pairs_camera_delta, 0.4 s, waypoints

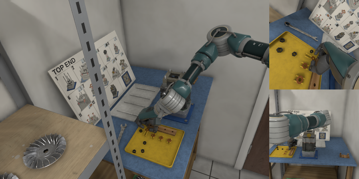R 56 183 857, 6 81 59, -87 -24 42, 13, tips 18 27 106, 17 67 108, 7 44 74, -10 40 66, -21 39 59. Base. Camera 1443, -10 -82 -57

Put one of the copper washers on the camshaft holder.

position x=+1 y=+2 z=-2 grip=+1 thumb thumb_x=+0 thumb_y=+0 thumb_z=+0 index index_x=+0 index_y=+0 index_z=+0 middle middle_x=+0 middle_y=+0 middle_z=+0 ring ring_x=+0 ring_y=+0 ring_z=+0 little little_x=+1 little_y=+0 little_z=+0
